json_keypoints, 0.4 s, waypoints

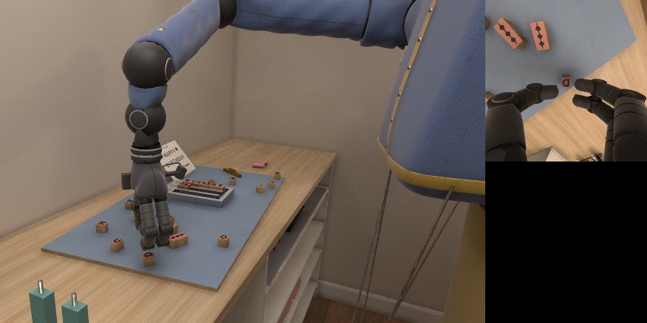R 655 220 69, 0 1 -100, -68 73 1, 24, tips 0 -24 159, 15 23 160, -15 22 160. Base. Camera 328 868 455, 19 -94 -28, -98 -21 5
{"arm": {"points": [654.9, 219.2, 188.7, 669.6, 204.0, 68.6, 639.9, 236.1, 68.9], "thumb": [0.0, -23.9, 158.6], "index": [15.2, 22.5, 160.3], "middle": [-15.2, 22.1, 160.1]}, "base": [0.0, 0.0, 0.000]}

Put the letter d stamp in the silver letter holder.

{"arm": {"points": [655.6, 220.8, 166.1, 669.0, 207.0, 46.0, 642.2, 235.8, 46.2], "thumb": [0.0, -21.6, 157.5], "index": [15.2, 21.2, 159.2], "middle": [-15.2, 20.8, 159.0]}}
